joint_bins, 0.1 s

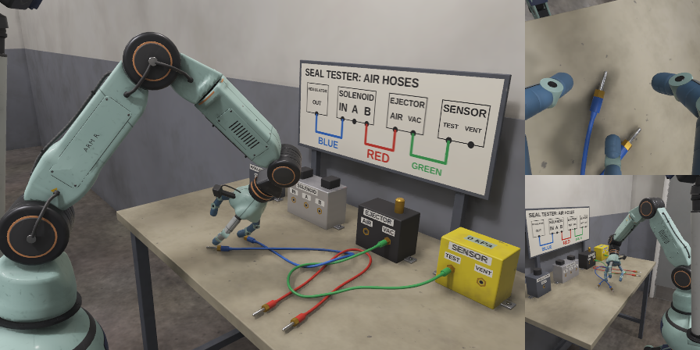R joints 21 23 104 -147 -78 102, 366 -19 920, -25 61 -75, 81 56 18, 83, tips 0 -49 147, 42 25 147, -43 25 147. Torso joints 196. Base. Camera -160 -843 1388, 59 75 -32, 79 -62 0

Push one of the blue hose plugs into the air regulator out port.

126 132 121 123 123 119 132 128 128 128 128 128 128 128 128 128 128 128 128 128
